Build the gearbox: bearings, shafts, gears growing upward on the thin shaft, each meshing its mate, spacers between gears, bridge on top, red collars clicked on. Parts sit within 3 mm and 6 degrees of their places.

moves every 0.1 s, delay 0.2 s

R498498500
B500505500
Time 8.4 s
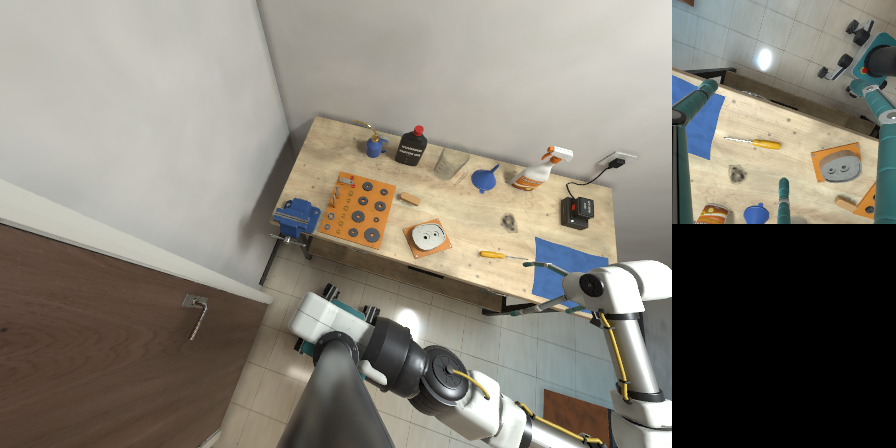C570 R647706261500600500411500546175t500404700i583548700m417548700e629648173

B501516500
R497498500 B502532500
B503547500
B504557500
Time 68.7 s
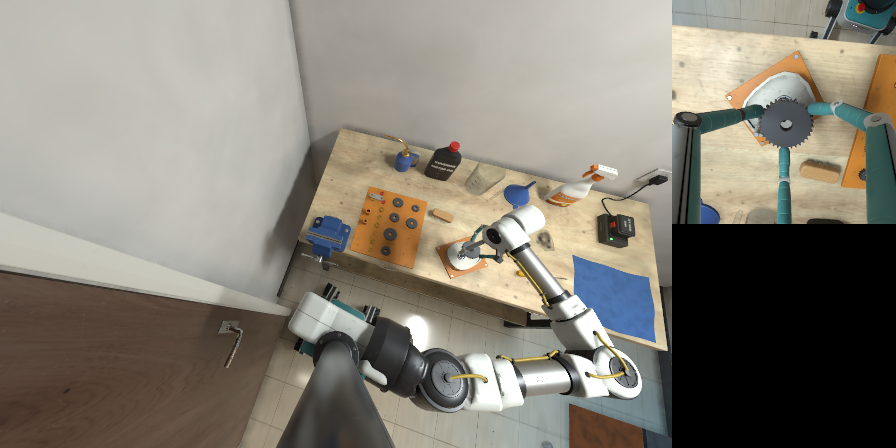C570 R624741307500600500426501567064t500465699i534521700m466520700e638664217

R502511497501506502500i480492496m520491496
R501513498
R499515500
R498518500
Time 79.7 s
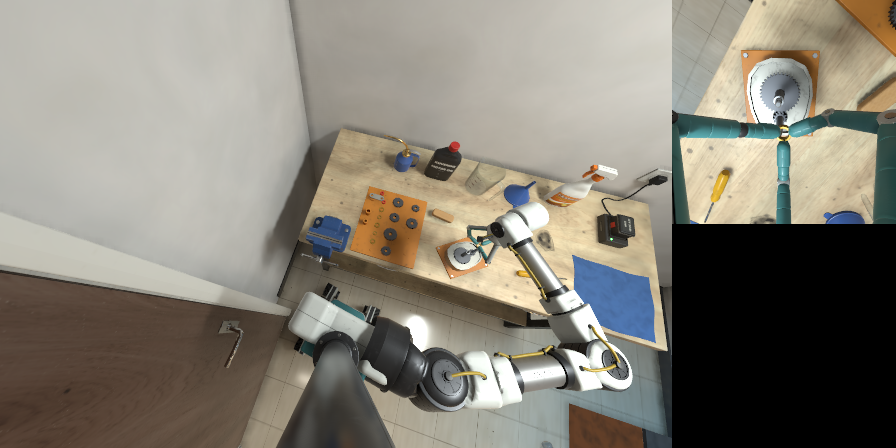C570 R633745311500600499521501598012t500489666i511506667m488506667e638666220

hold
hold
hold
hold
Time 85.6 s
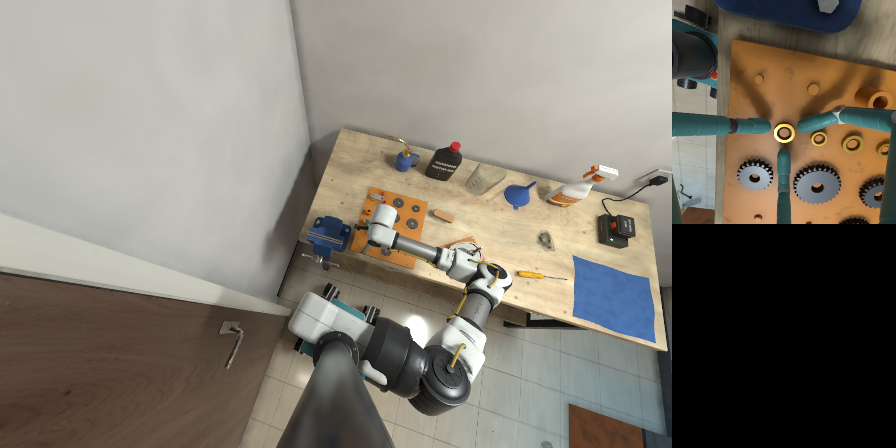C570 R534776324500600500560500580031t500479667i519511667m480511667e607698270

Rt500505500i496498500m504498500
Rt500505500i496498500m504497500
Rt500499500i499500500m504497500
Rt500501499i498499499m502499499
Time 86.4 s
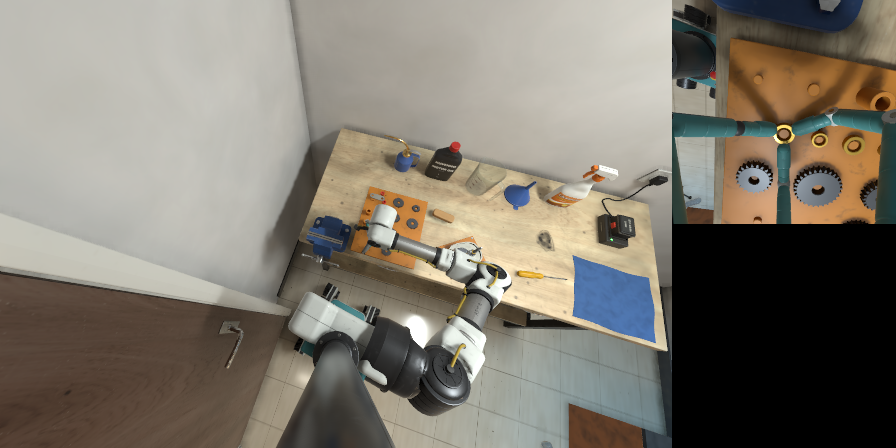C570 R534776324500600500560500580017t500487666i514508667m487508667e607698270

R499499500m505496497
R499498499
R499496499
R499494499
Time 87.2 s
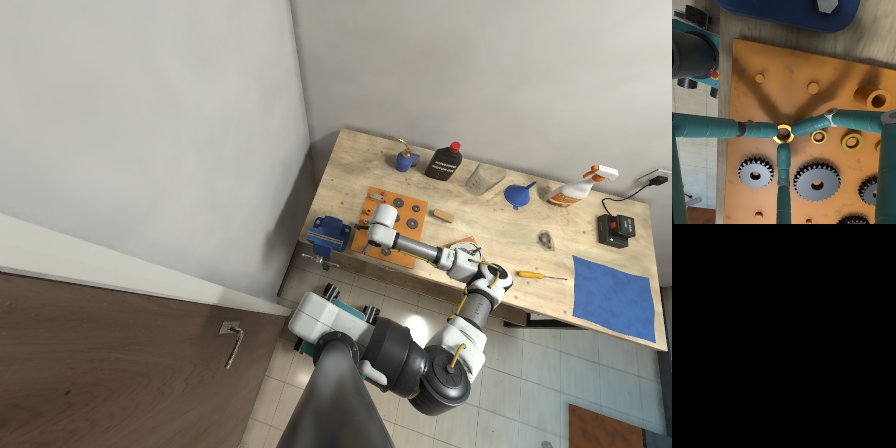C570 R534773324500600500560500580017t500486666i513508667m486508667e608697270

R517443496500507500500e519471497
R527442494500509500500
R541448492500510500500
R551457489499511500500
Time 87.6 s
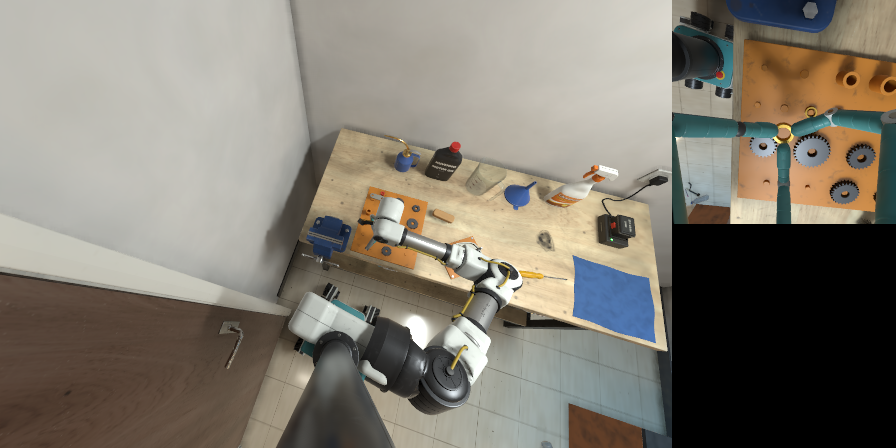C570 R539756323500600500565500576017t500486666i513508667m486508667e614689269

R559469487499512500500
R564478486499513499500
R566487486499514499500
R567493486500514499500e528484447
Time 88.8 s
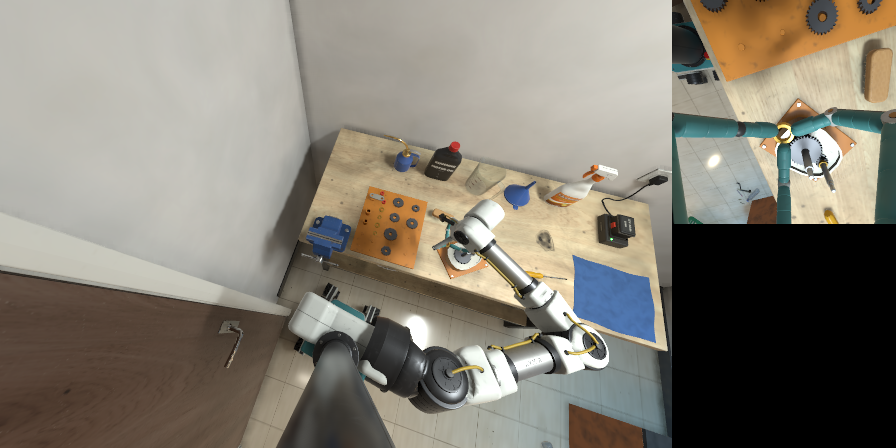C570 R605743311500600500592500539017t500486666i513508667m487508666e637672225

R548510490e502494479
R529515493500503500500
R511514497
R503507499
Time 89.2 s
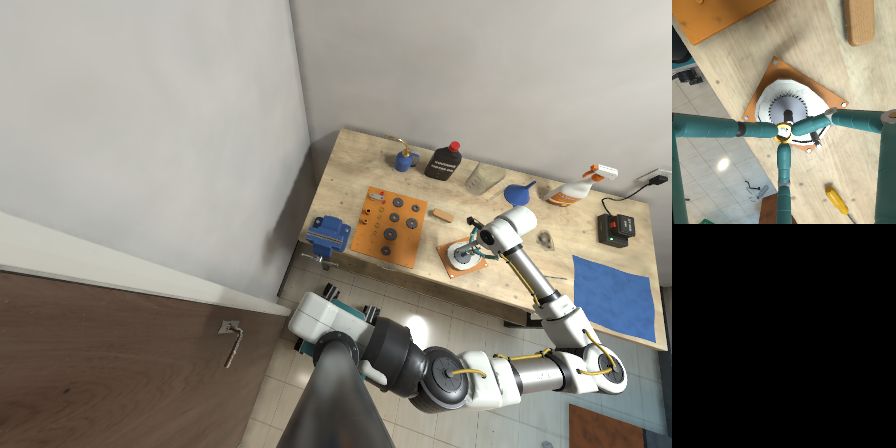C570 R623746308500600500595500531017t500486666i513508667m487508666e637670217

R499502499500500499500
hold
hold
R498498500
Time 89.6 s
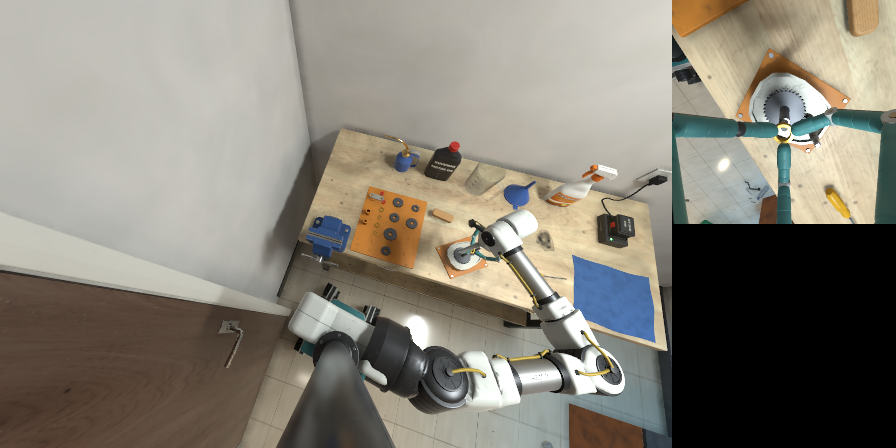C570 R624748307500600500595500531017t500486666i513508667m487508666e637671217

hold
hold
R498498500
R498498500
hold
R498498500
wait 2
R499504500
R500509500
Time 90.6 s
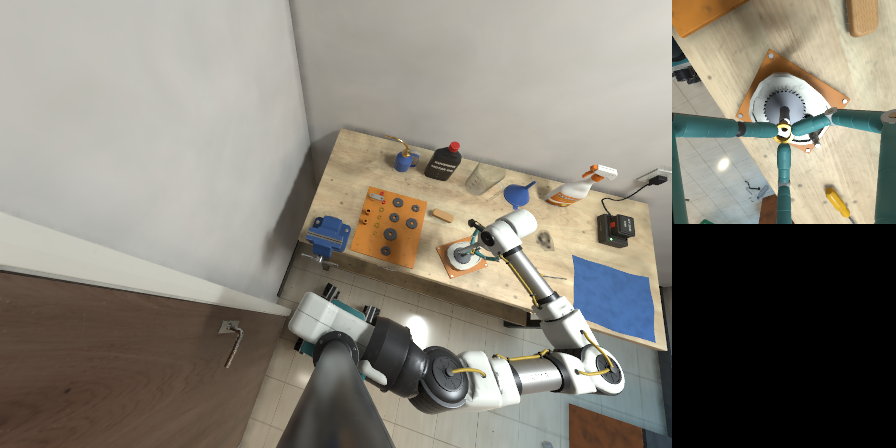C570 R624748307500600500595500531017t500486666i513508667m487508666e637671217

R500514500
R500515500
R500516500
R499519500
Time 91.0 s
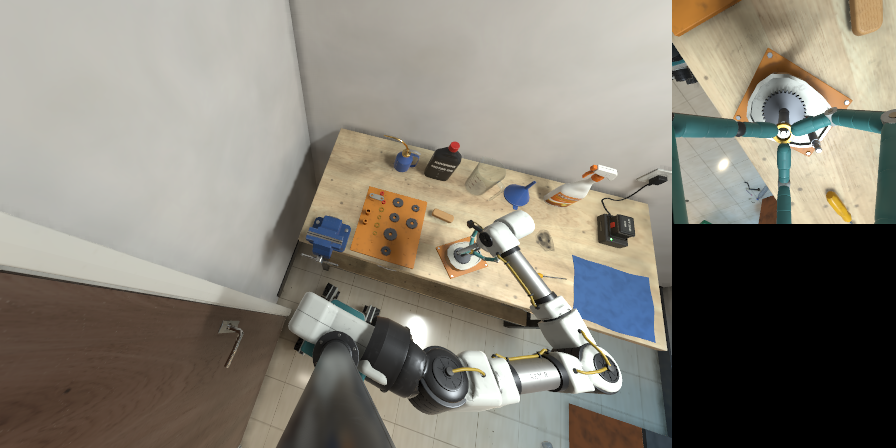C570 R625752308500600500595500531017t500486666i513508667m487508666e637672217

R498526500t500504498m504498498
R498532500
R499530499
R499522500
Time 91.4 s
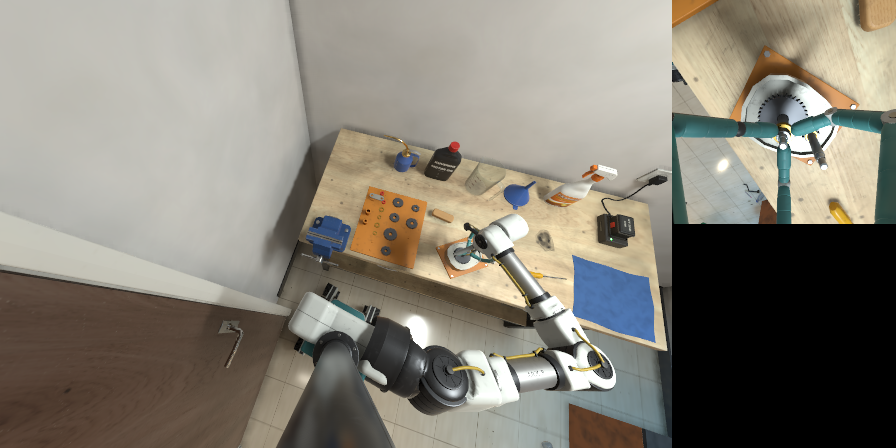C570 R625761308500600499595500531017t500486666i513508667m487508666e636676218

R499512499
hold
hold
hold
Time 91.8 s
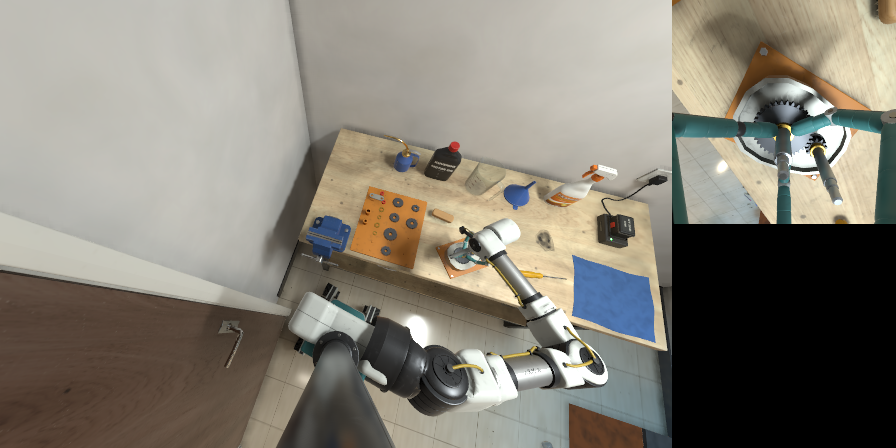C570 R625767308500600500595500531017t500486666i513508667m486508667e636678218

hold
hold
R499500499
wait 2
Rt500502499i497498498m502499499
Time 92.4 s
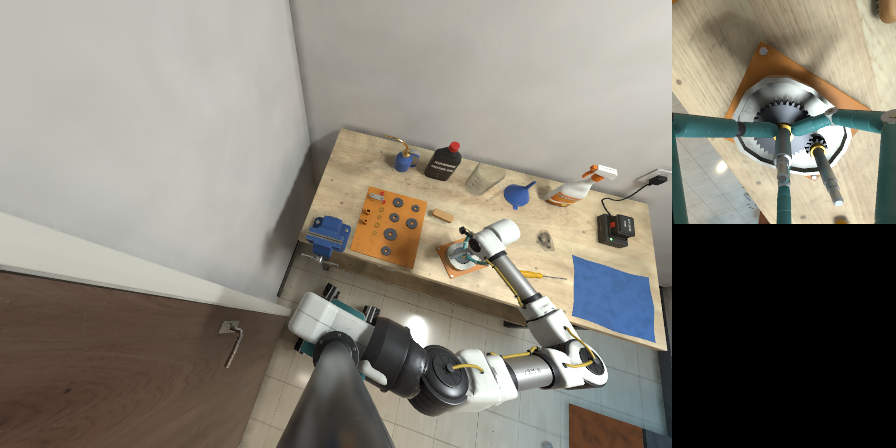C570 R625767308500600500595500531017t500486666i513508667m486508667e636678218

R499498499t500500501i499500500m500499500
R499492499t500499500i501500500m499500500
R498483499t500498500i502501500m498501500
R498470499t500497500i503501500m497502500e504486496
R498458499t500495500i504502500m496503500
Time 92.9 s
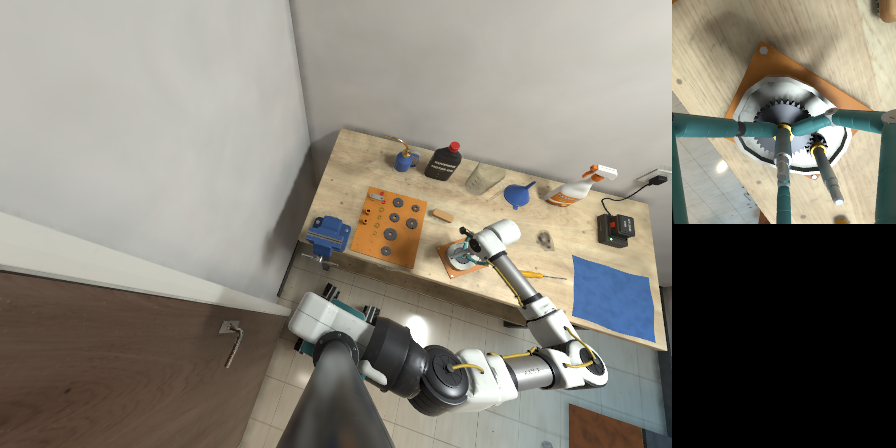C570 R625766307500600500595500531018t500486666i514508667m486508667e636677218

R498449500t500494500i504503500m496502500
R499445500t500495501
R498449500m499501501
R499457499
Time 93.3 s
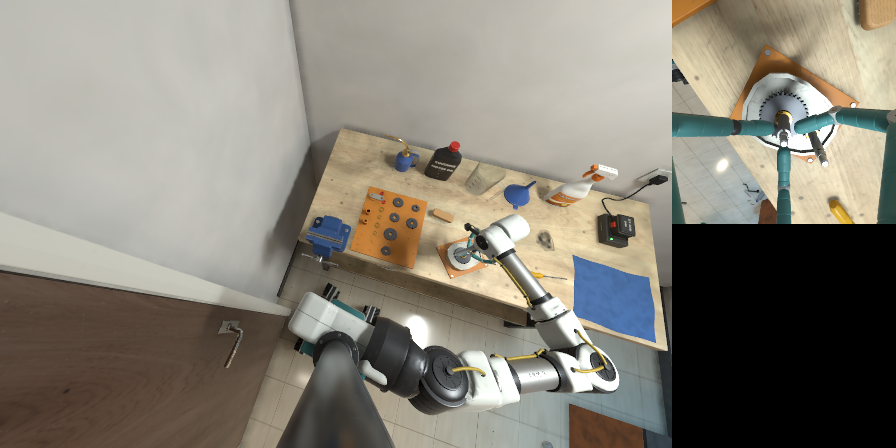C570 R625752307501600500595499531029t500479666i518511667m481510667e637671217

R498473499
hold
hold
hold
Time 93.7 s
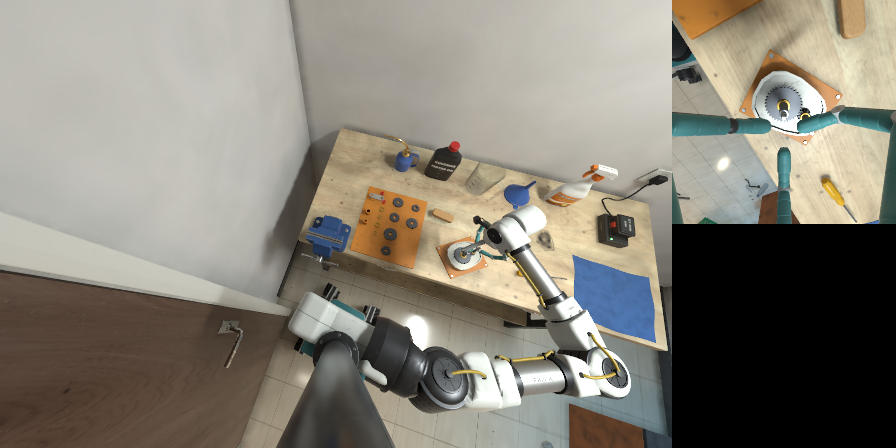C570 R625739307500600500595500531031t500478667i519511667m481511668e638668217

hold
Rt500499501i501500501m499500500
Rt500491511i507504511m493504510
Rt500468526i527515526m474515526
Rt500444529i548528530m452528530
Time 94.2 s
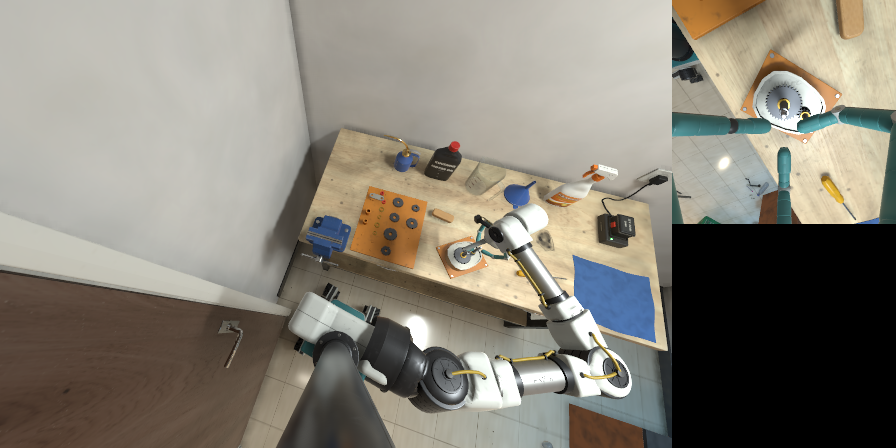C570 R625739307500600500595500531033t500477668i520512668m480511668e638668217

Rt500445519i553530519m447531519
Rm465520506
Rt500483500i515509500m484509500
Rt500492499
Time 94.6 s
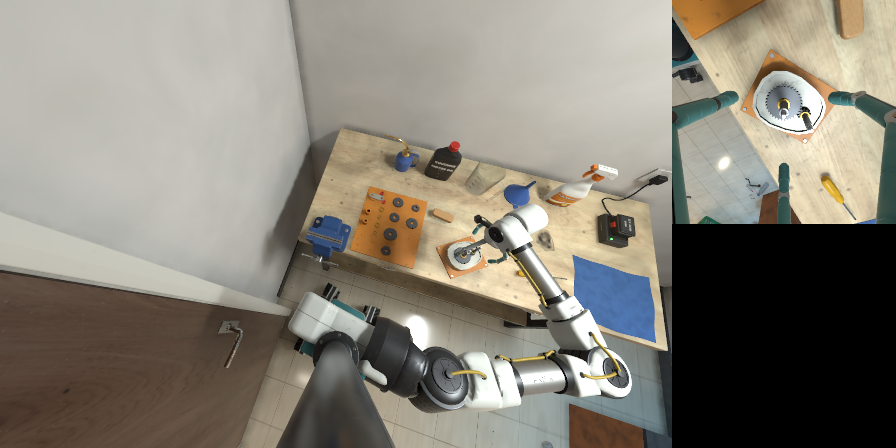C570 R625739307500600500595500531160t500415700i575544700m425544700e638668217

Ri501501500
R497498501t500503500i498499500m503498500
R490495511500498500500t500509500i493496500m508496500
R481493524500496500500t500512500i490494500m510494500
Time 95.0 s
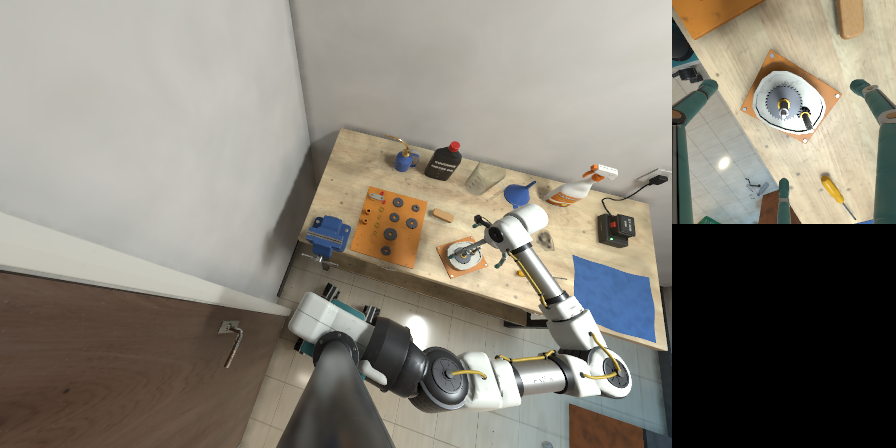C570 R625739307500600500595500531175t500404699i583548700m416548700e638668217

R472494537500492500500t500511500i491494500m509495500
R466496545500490500500t500511500i491495500m509495500e493505548
R463498548500488500500t500511500i491495500m509495500
R463498549500488500500t500511500i491495500m509495500
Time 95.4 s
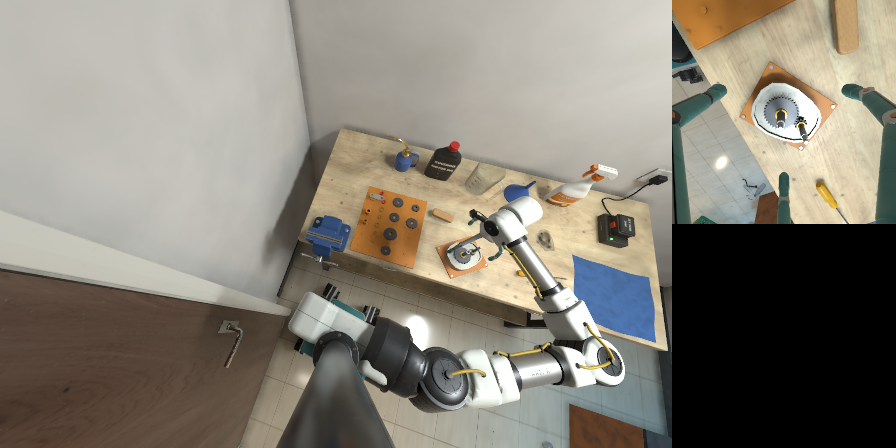C570 R619737316500600500593500536152t500418700i572541700m428542700e636670229

R462499549500487500500t500511500i491495500m509495500
R463499550501486500500t500511500i491495500m509495500
R462501550501486500500t500511500i491495500m509495500
R463505549501486500500t500511500i491494500m509495500
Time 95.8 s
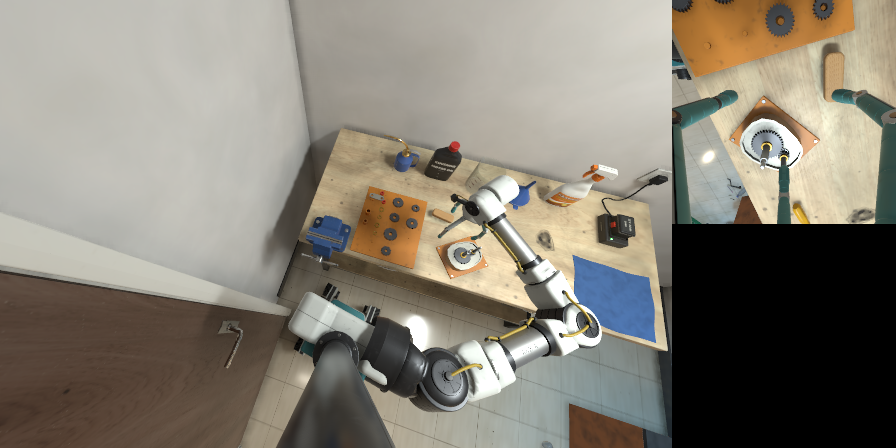C570 R607737332500600499587501549125t500433700i560535700m440535700e631672247

R463511547500486500500t500511500i491494500m509495500e474504547
R465517546501486500500t500511500i490494500m509494500
R468526542501487499500t500512500i490495500m509494500
R471535537501487499500t500505500i490495500m510494500
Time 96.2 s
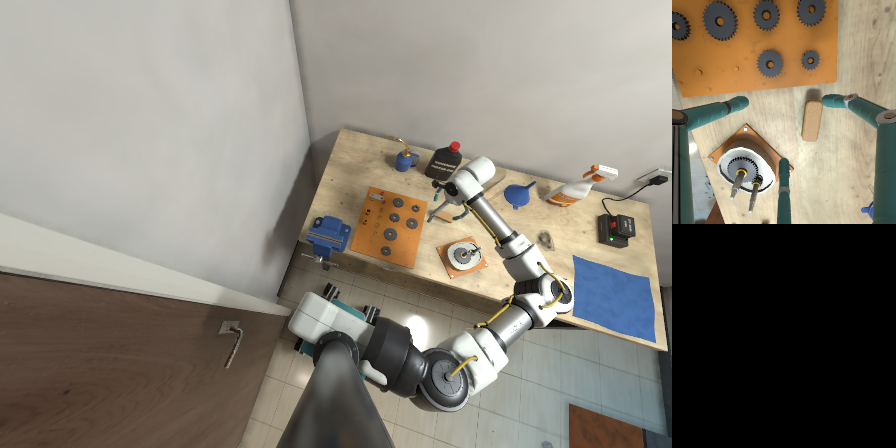C570 R595740349499600499578501563097t500448700i549528700m451529700e622673264

R477544528501488500500t500505500i491495500m509495500
R483549521501490500500t500503500i496497500m505498500
R490545512501493500500i498499499m502499499
R495535505501495499500t500507499i492496499m508495499
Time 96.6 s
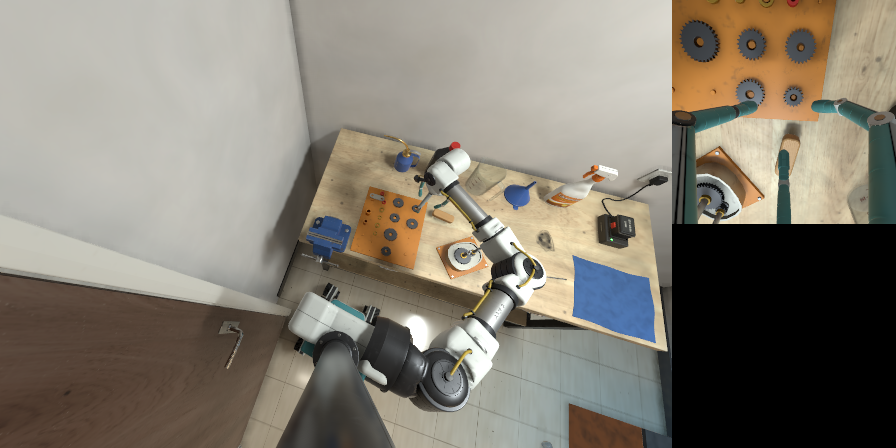C570 R586753361500600499567501574073t500457700i537521700m463521700e613679274

R498520501t500501500i499500500m501499500
R498509499501499500500
hold
hold
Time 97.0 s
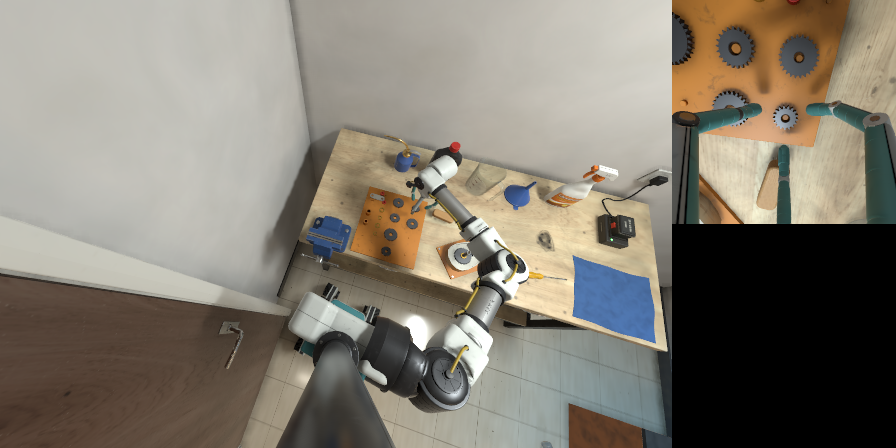C570 R584764363500600500563500578064t500461699i533519699m467519700e610684275

R499498500
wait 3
R498498500
hold
hold
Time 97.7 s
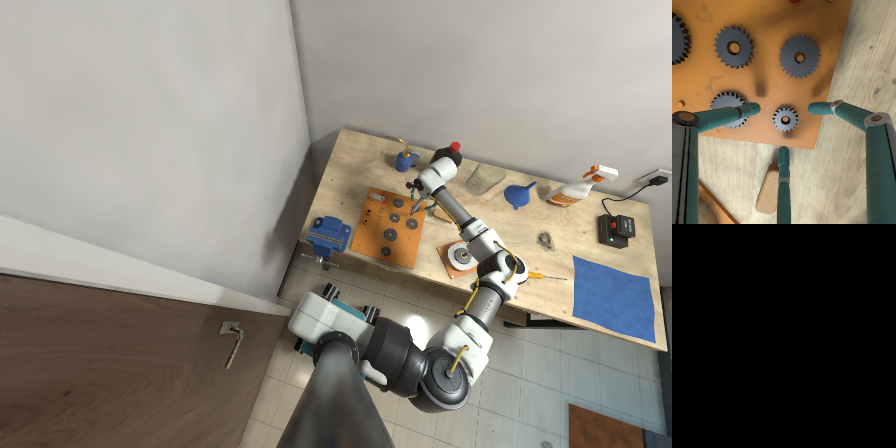C570 R584764363500600500563500578068t500460700i535521700m465520700e611684275

hold
R500506499t500503500i498498500m503498500e500499501
R500512499t500505500i496497500m505497500
R500513499t500505500i496497500
R499509500t500506500i495497500m505497500
Rt500506500i495497500m505497500
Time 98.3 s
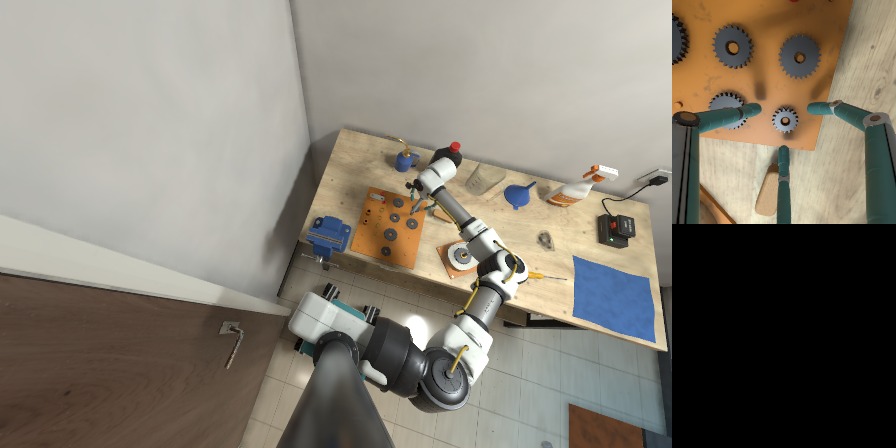C570 R585767363500600500563500578061t500463700i533519700m468518700e610684275

Rt500506500i495497500m505497500
R499499499t500506500i495497500m505497500
Rt500506500i495497500m505497500
Rt500506500i495497500m505497500
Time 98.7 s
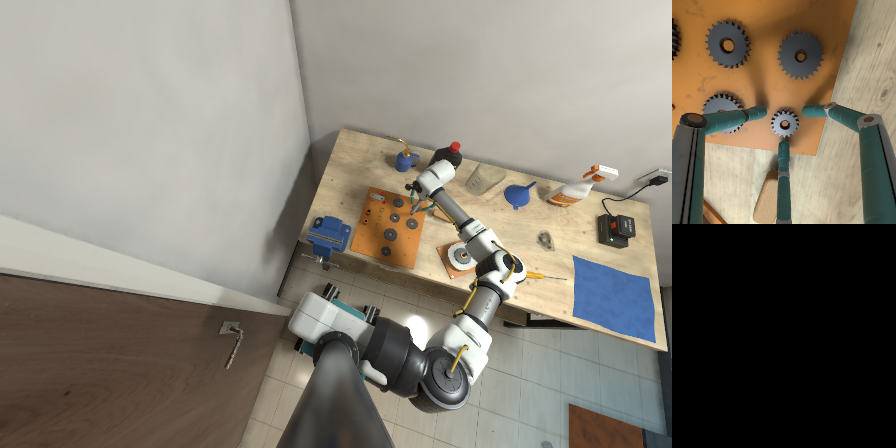C570 R585769363500600500563500578047t500471700i527515700m474515700e610685275

Rt500506500i495497500m505497500
Rt500506500i495497500m505497500
Rt500506500i499500500m501500500
Rt500504498i494497498m506497498
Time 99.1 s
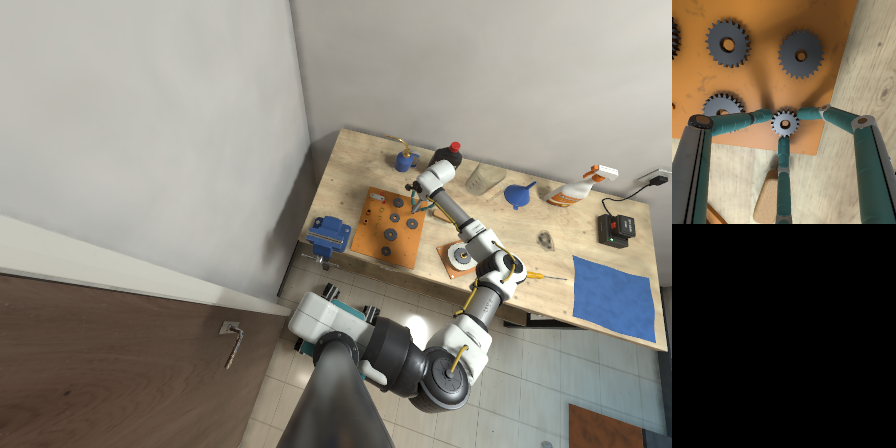C570 R585769363500600500563500578034t500478700i522512700m479512700e610685275

Rt500508496i487493495m513493495
Rt500512495i480488493m520488493
Rt500513496
Ri480489493m518492494
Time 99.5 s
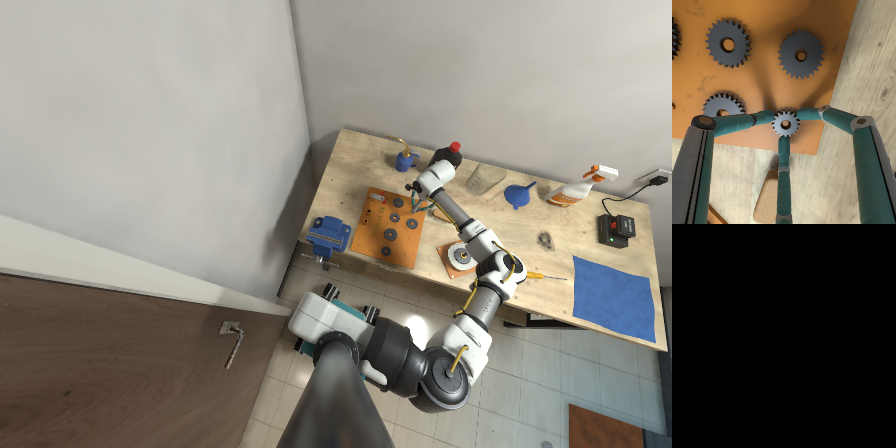C570 R585769363500600500563500578031t500480699i521512700m480511699e610685275

R499496500i482489494m516493495
R499494500i482488494
R499492500
R498488499
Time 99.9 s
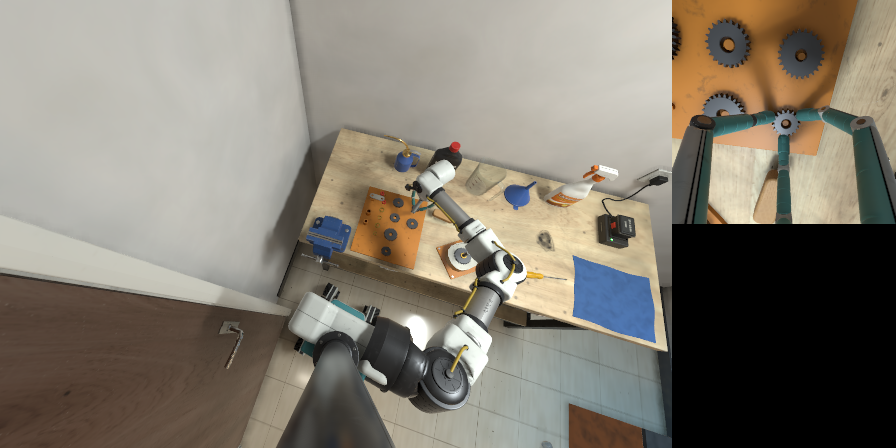C570 R585768363500600500563500578029t500481698i520513700m483510699e610684275

R499481499
R501466496500498500500
R506452492500496500500
R514444483500493500500
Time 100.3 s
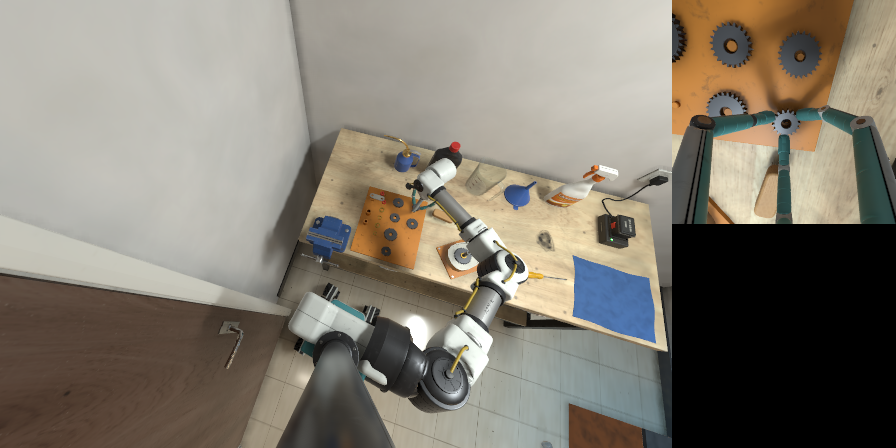C570 R585764363500600500563500578029t500481698i521512700m483510699e611682275

R523444474499491500500
R532452464499490500500i482487493m516493495e532475466
R539462458499489500500e533478459
R544474452499488500500e533483451
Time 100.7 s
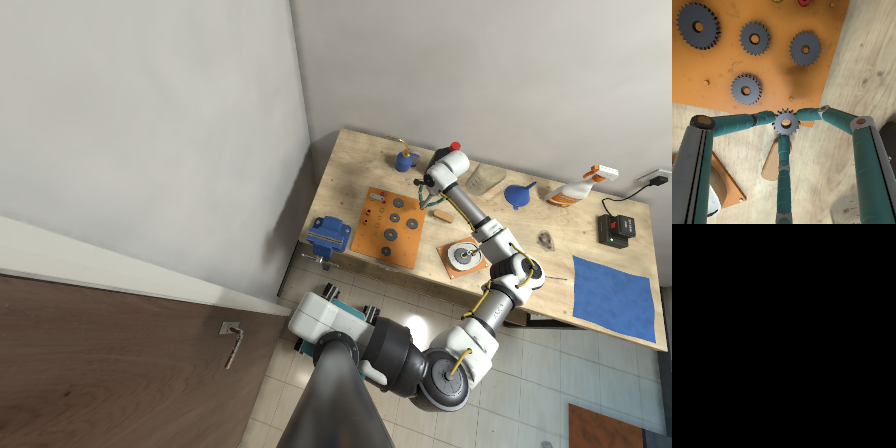C570 R591747357500600500556500583029t500481698i521512700m483510699e620674268

R546483449499487500500e530489447
R547491448499486500500e527492444
R547495449500487500500e524492442
R547498449500487500500
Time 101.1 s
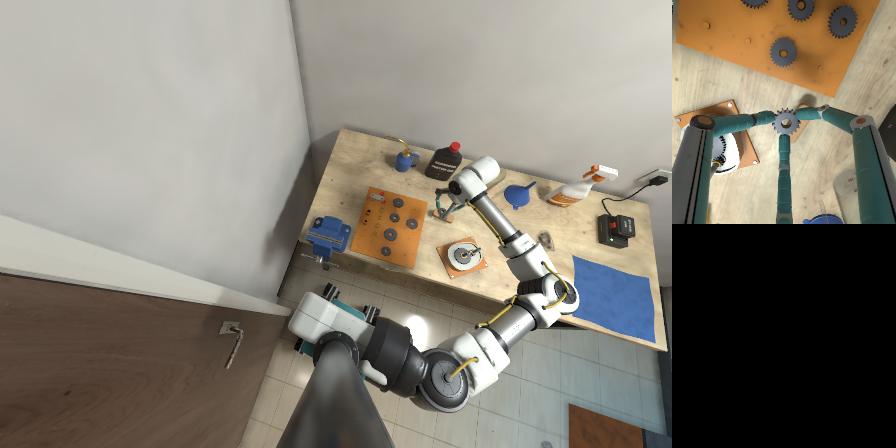C570 R606738342500600500544500590029t500481698i521512700m483510699e631669250

R547498448500488500500
R547499448499489500500
R545500450499490500500
R537505460499492499500
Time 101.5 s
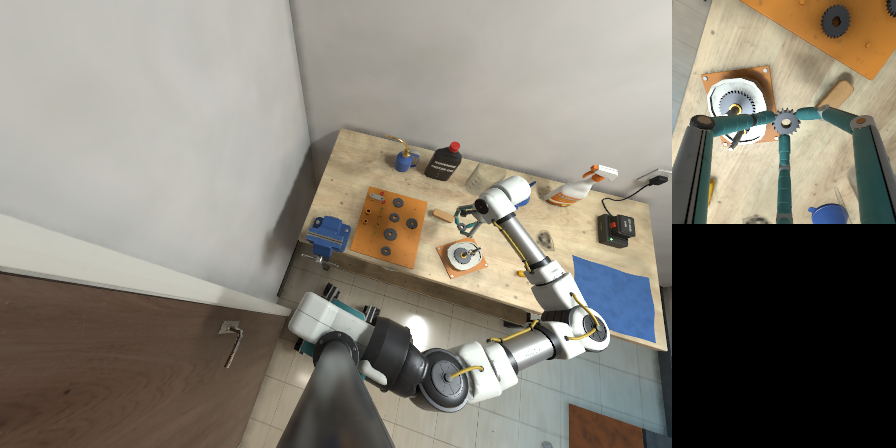C570 R622738325500600501530500595029t500481698i521511700m483510699e637667231

R526509471
R514508484
hold
hold
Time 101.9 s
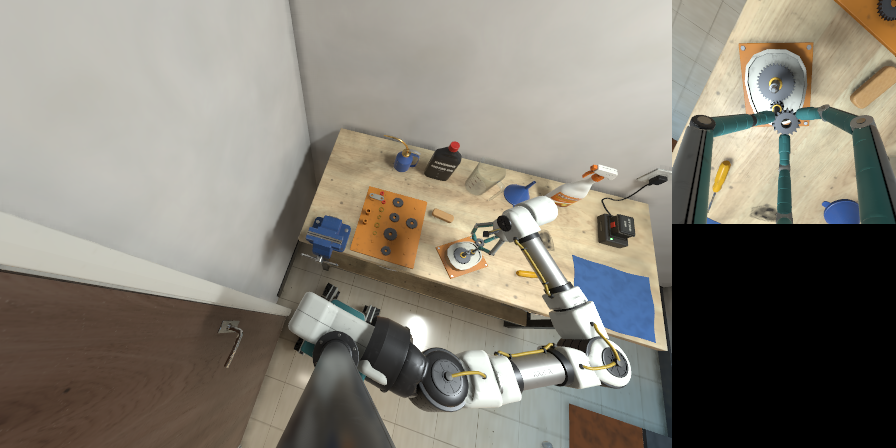C570 R634740312500600500522500598029t500481698i521511700m483510699e638666220

hold
Rt501511497i481488493m514492495
hold
R499501499501497501500
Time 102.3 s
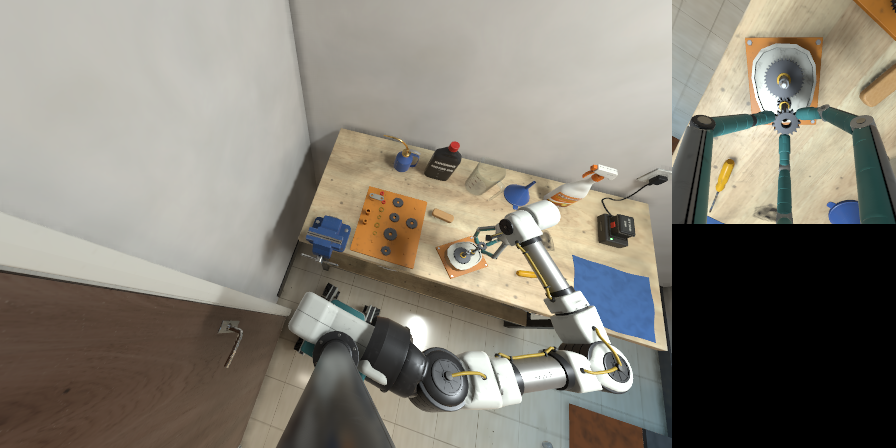C570 R635741311500600500522500598029t500481698i521512700m483510699e638666219

R501505498502493502500
R502510497503491502500
R502513497503492502500
R501514498502495501500t501512497m513493495
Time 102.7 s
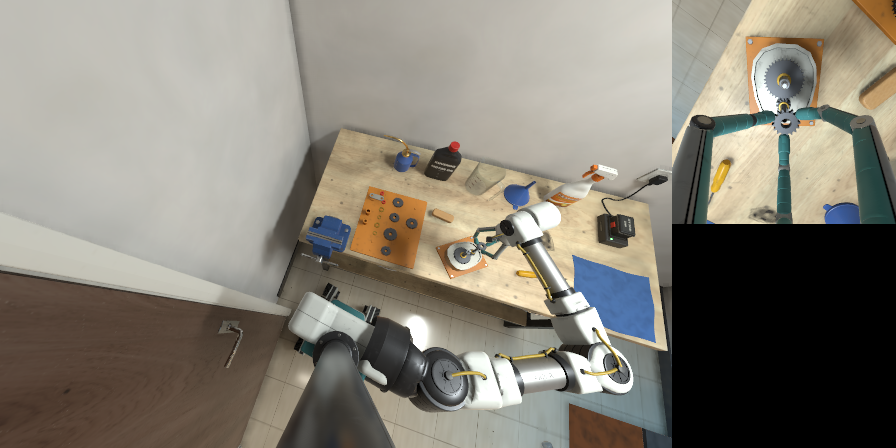C570 R636743311499600501516499599029t500480698i521511700m483510699e638667218

R499515499
R498520499
R498527499
R498529499e499506500
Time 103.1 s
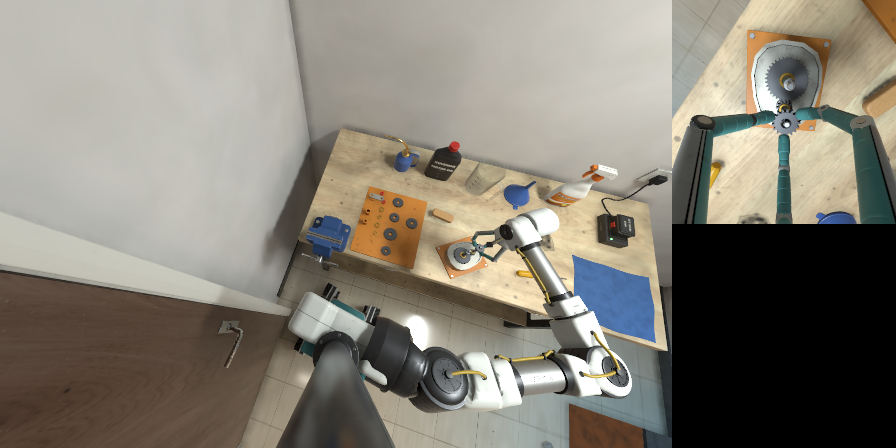C570 R636748311497600503511498599029t500480699i521511699m483510699e638668217

R498525499e499505500
R498515500
hold
hold
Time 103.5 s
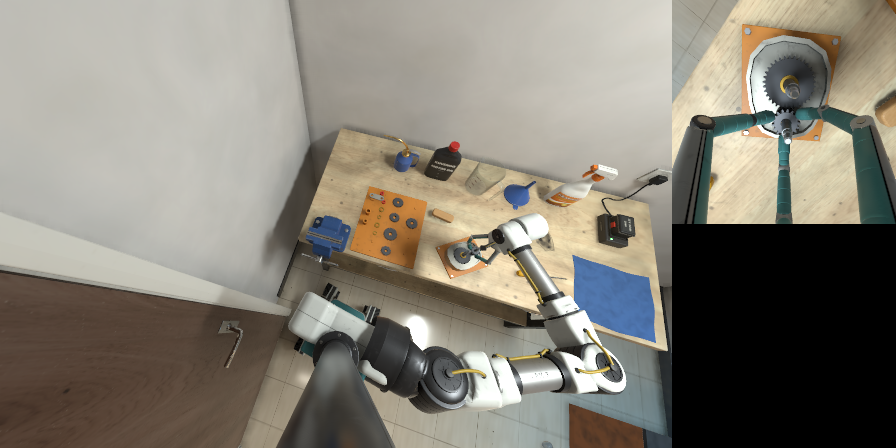C570 R636757310497600503511498599029t500480699i521511699m483510699e637671217

R499499499
Rt501512497i481488492m513494496
hold
hold
hold
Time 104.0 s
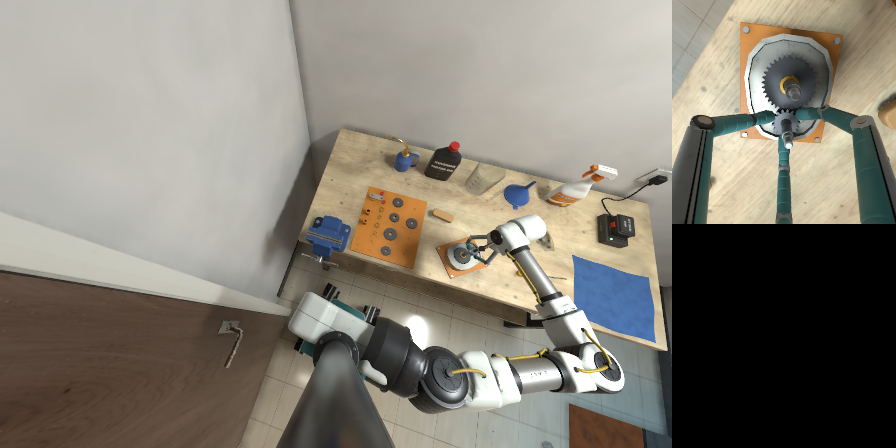C570 R636758310498600503511497599029t500480699i521511699m483510699e637671217

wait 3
Rt500506498i490494497m507497498
R498497499t500499500i500500501m500500501
R497488500i501500500m499500500
R496477501t500499500i501500500m499501500
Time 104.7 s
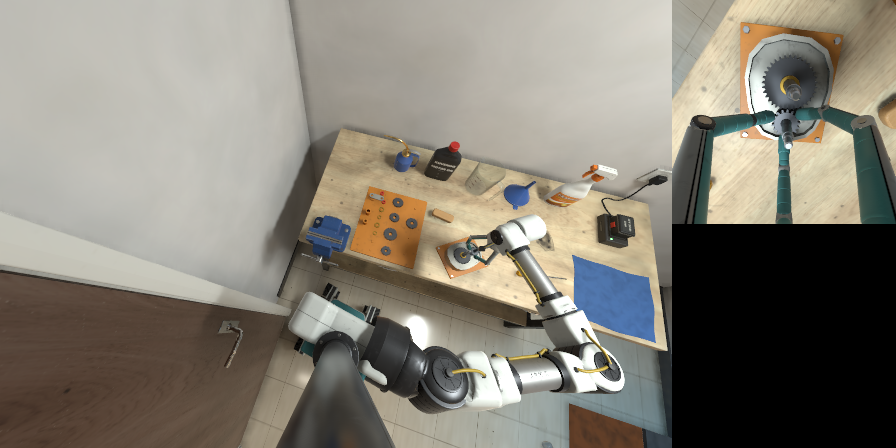C570 R636758310498600503511497599030t500480699i521512699m483510699e637671217

R497459502t500498500i501500499m499501499
R494447502t500497500i502501500m498501500
R477452506500499500500t500490500i507505500m492505500
R456467511500498500500t500486500i511507500m487507500
